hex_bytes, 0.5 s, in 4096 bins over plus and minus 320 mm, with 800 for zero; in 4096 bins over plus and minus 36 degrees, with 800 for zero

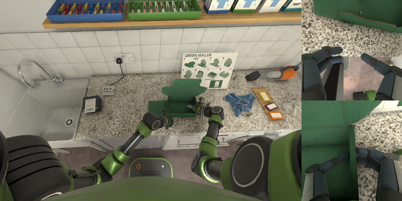R 341 863 468, 0 70 71, 100 -2 2, 16, tips 0 -17 130, 12 17 131, -12 16 130. L 102 795 281, 12 96 26, 99 -14 3, 40, tips 0 29 129, 12 -28 131, -12 -28 131. Base. Head 0 60. Camera 895, 0 87 50, 100 0 0

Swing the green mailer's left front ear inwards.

7CD81082C7EE76F83AF818008058018007D48008007FD8017FE7FF800800800800AE0800800800800800800800800800800800800800800
